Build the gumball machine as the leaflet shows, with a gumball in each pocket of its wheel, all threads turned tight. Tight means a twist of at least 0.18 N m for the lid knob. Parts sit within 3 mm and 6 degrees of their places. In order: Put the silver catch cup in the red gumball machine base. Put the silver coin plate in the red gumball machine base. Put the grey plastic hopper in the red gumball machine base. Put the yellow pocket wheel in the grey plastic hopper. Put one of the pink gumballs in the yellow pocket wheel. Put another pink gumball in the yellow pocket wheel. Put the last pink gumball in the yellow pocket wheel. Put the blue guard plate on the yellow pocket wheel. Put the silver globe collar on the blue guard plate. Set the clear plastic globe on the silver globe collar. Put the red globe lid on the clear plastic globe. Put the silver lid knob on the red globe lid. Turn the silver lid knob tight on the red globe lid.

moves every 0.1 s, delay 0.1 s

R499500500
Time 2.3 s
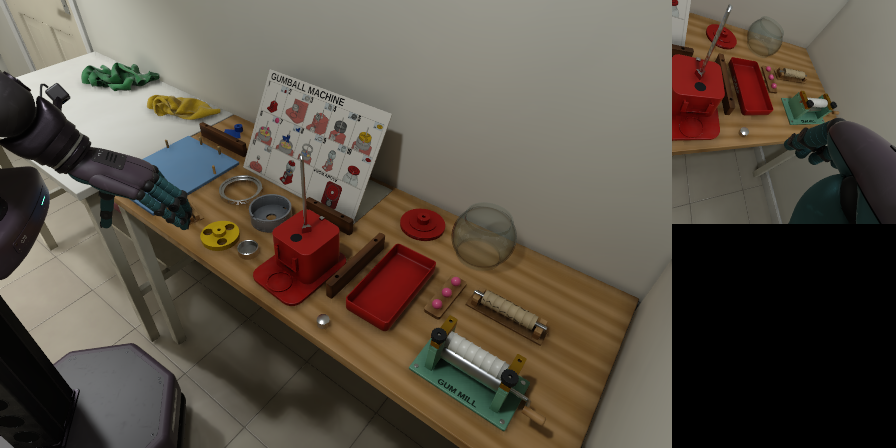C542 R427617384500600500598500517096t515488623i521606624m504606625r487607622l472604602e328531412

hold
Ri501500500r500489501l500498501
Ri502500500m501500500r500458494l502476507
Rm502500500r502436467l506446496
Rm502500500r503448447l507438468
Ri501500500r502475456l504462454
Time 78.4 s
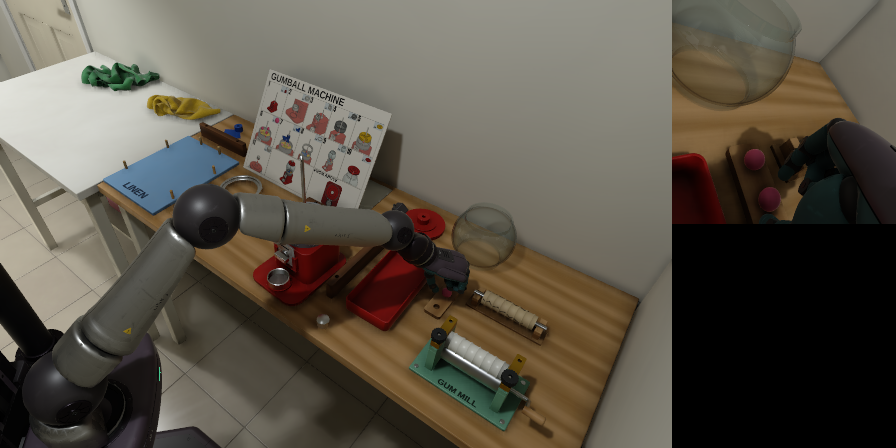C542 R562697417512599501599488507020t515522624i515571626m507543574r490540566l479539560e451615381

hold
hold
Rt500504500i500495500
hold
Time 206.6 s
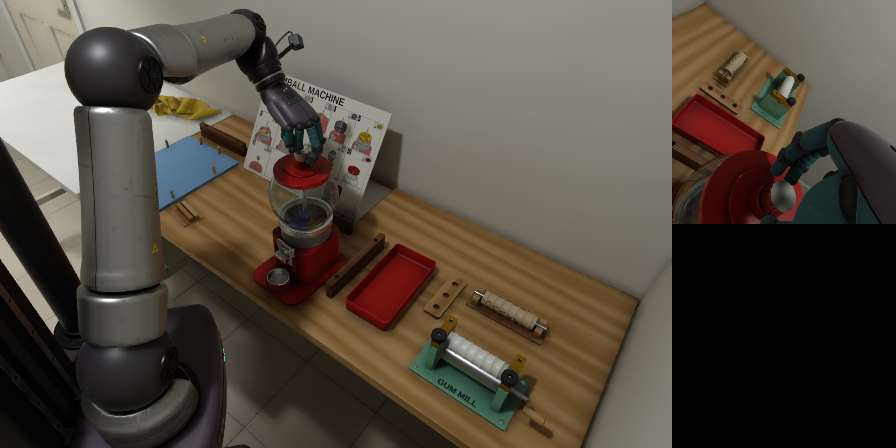C542 R483625442500600500580500440035t514522624i524571626m506572625r490542560l478539554e438556374

R499499499500442500500i499500500m500499500r500499505l500500502
R499499499500439500500r500500504l500500502
R499499499500438500500
R499499499501438500500r500500501l501500502
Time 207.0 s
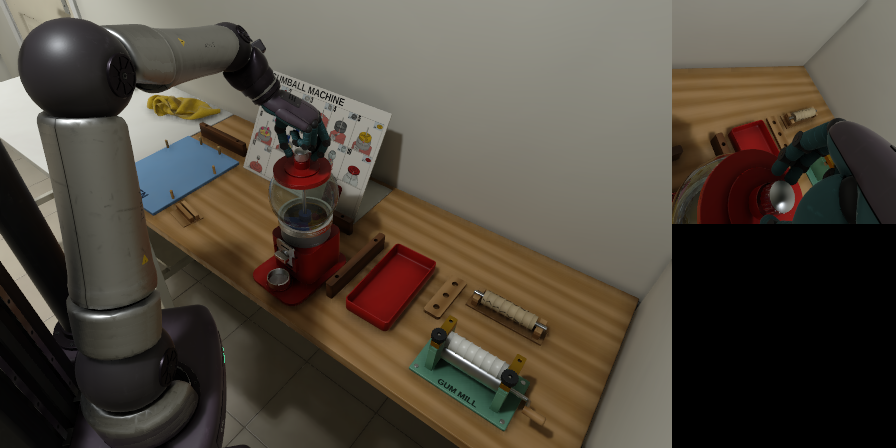C542 R483626442499600499599501514035t514522624i523572626m506571625r490540565l478539558e438547353

R499498498501442499500r500500501
R499498498501448499500
R500499499501452500500l500500501
R501499499501456500500
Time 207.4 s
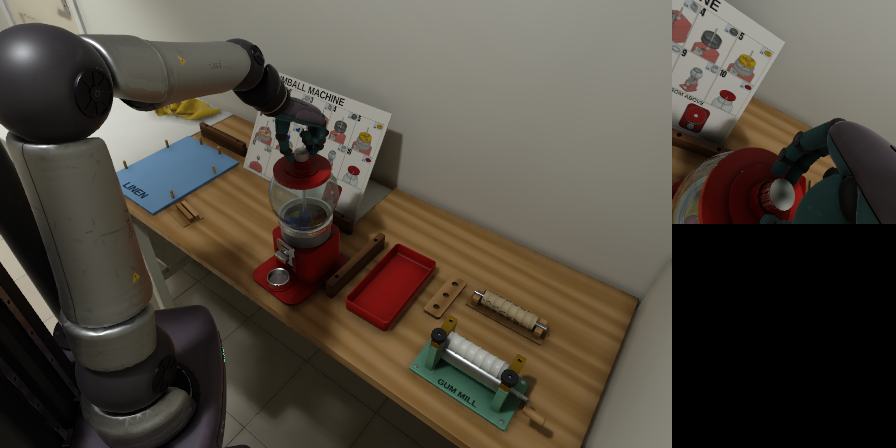C542 R483625442500600499574501567035t514522624i523572626m506571625r490540566l479539559e439544343

R502499499501458500500e514500490
R501499499501459500500
R501499499501458500500
R500498499501457501500
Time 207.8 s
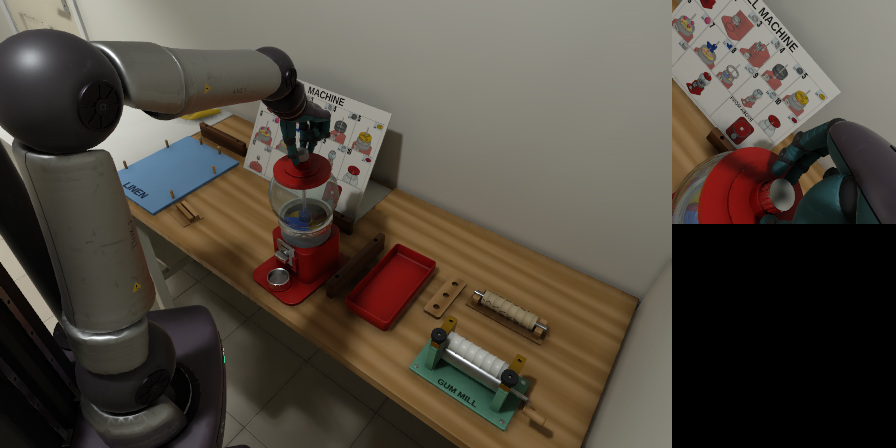C542 R483626442501600499532501595035t514522624i523572626m506571625r490540566l479539560e442544339

R500498500501454501500
R500499500501448501500
R500499499501442500500
R500499499501438501500
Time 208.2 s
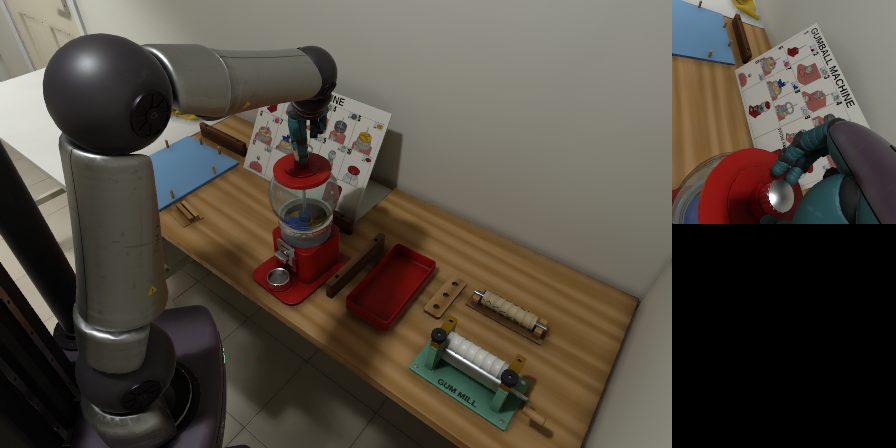C542 R483625442501600499475501597035t514522624i523572626m506571625r490540566l479539560e452546341

R500499498501441501500
R501500498500451501500
R500500498500465500500t501504500i500495500m500495500
R499499498500481500500
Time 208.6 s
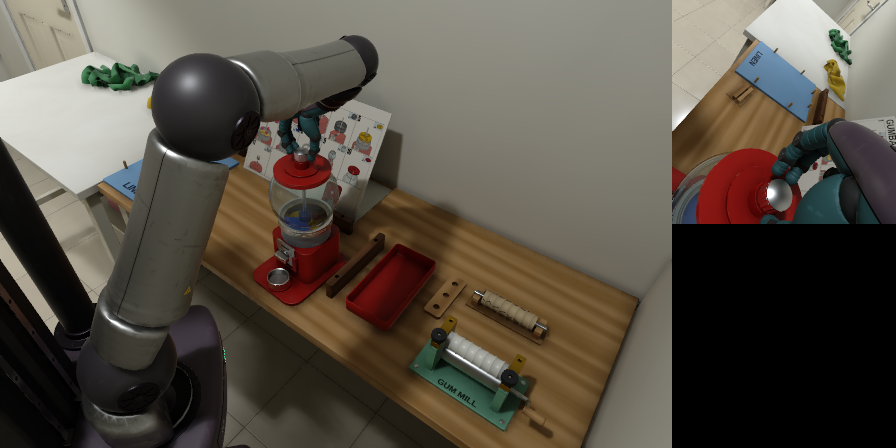C542 R483625442500600500420500561034t514522624i523572626m506571625r490540566l479539560e469553349

Rt500504500i500494500m500495500
R499499498t500503501i500494500m500495500
Rt500503500i500494500m500495500
R500500499499501500500t500499500i500499500m500495500
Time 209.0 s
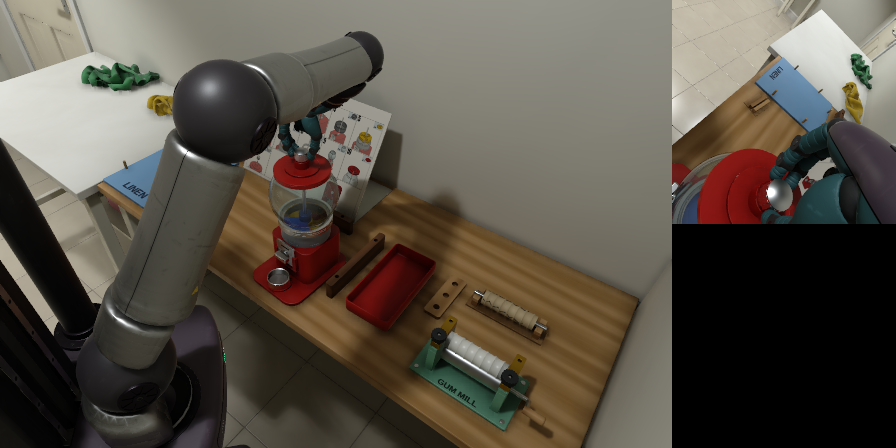C542 R483625442500600501414500551024t515526625i524565626m506565626r490540566l479539560e473556352

R500500499500502500500t500505499i500497499m500498499
R500500498500503500500t501511498i499495498m500497498r500500497l500501498
R500500498500507500500t502516496i499492498m500495497l501500497
R499499498500515500500t501510497i499494498m500496498r500500497l501500497
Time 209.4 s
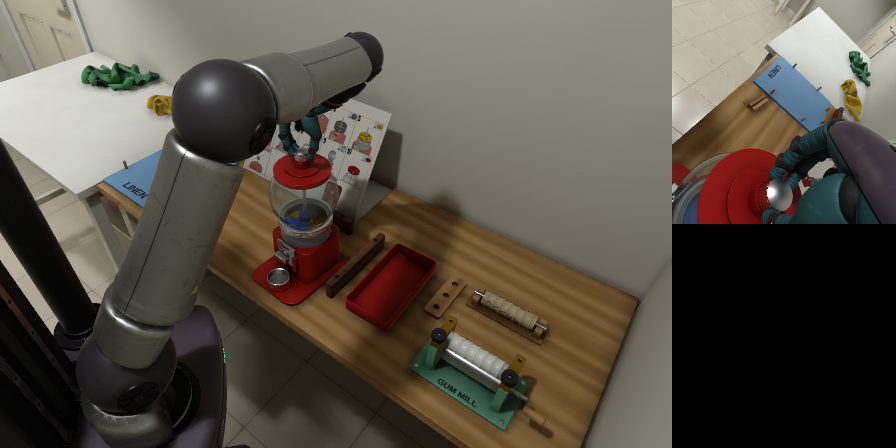C542 R483625442500600500416500554022t515528624i524564626m506564625r490540565l479539558e473556352

R499499499500527499500t501508498r500500497l501501498
R499499499500542499500t502508498r500500497l501500498
R499499499500553499500r500500497l500500498
R499499498500559500500
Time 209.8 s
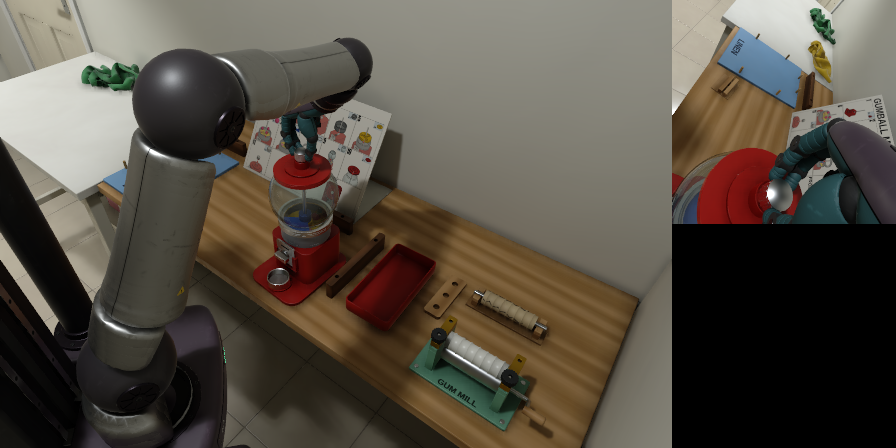C542 R483625442500600499448501585021t514527624i524564625m506564625r490540561l479540555e462549345

R499499498501559500500t503511497m500496498r500500497l500500498
R499499498501553500500t503512497i499493498m500495498l500501498
R499499499501547499500t503513496m500494498l500501498
R499499499500543499500t503513497r499501498l500501498
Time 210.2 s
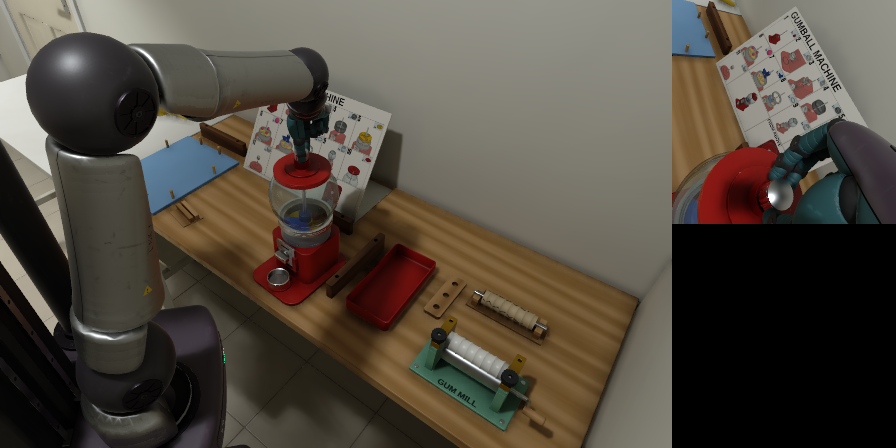C542 R483625442500600499505501600021t514528624i524564625m507564625r491540558l479540553e450545340

R498499499500542499500e477497500
R498499499500542499500l500501499
R498499500500543499500r500502499e482500510
R499499500500544499500
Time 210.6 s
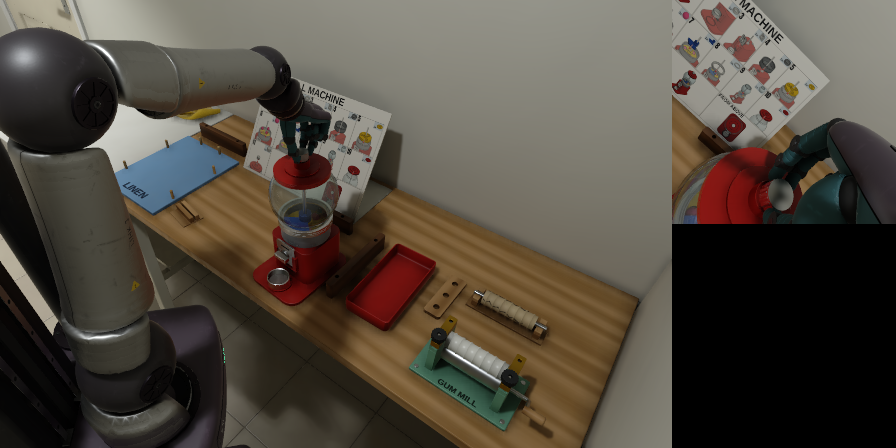C542 R483625442499600500559501581021t514528624i524564625m507564625r490541556l478541551e440544340

R499499500500545499500
R499499500500550499500
R500499500499555499500
R500499500499559499500t505513497m499494498r500501500
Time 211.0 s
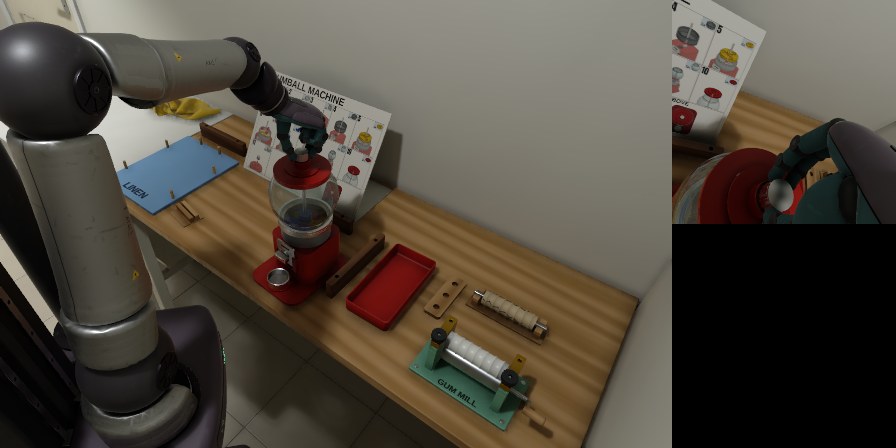C542 R483625442499600500594501535021t514528624i524563625m507564625r490542556l478542551e437545348

R500499500499561499500
R499499500499562499500
R499500500499561499500
R499500500499553500500
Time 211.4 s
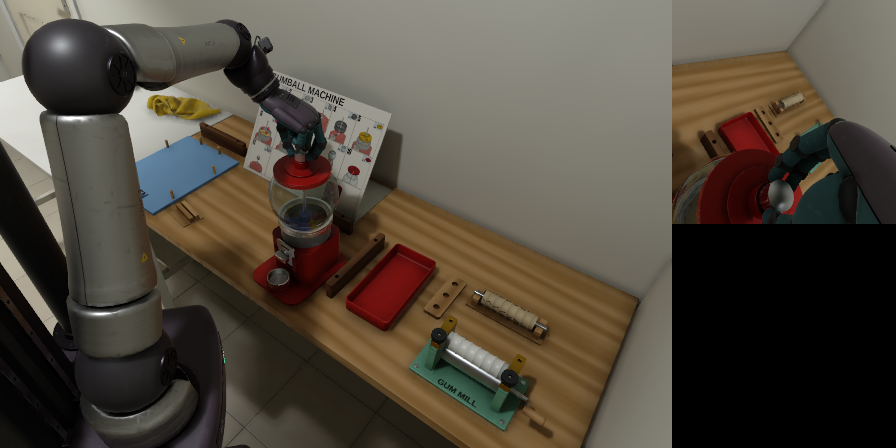C542 R483625442500600501593501463021t514528624i524563625m506563625r490543556l478542551e436552366

R499499500499543500500
R500499499499527500500
hold
hold
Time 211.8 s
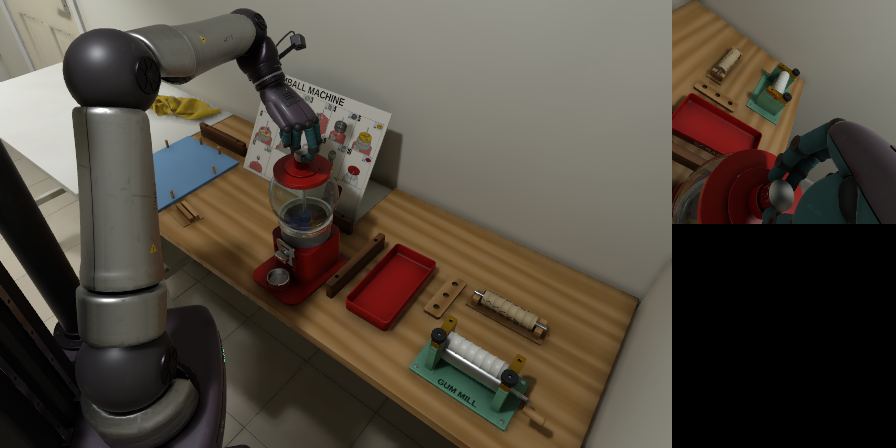C542 R483625442500600501572500431020t514528624i524563625m506564625r490543556l478542551e437557375

hold
R500499500499501500500t504511497m500495498
Rt502505499i499498499m500498499
Rt500499500i500501500m500501500
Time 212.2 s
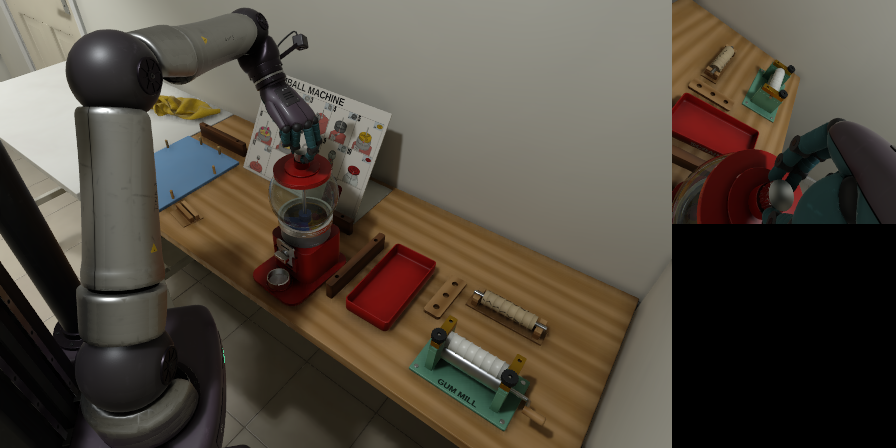C542 R483625442500600500570500429021t515528624i524563625m506564625r490543556l478542551e437557376

R500499499499499501500t500497500i500503500m500503500
R500500499499490501500t500495500i500504500m500504500
R499500499500478500500t500494500i500506500m500507500r500498503l500499501
R499499498500462500500t500497500r500497504l501498505
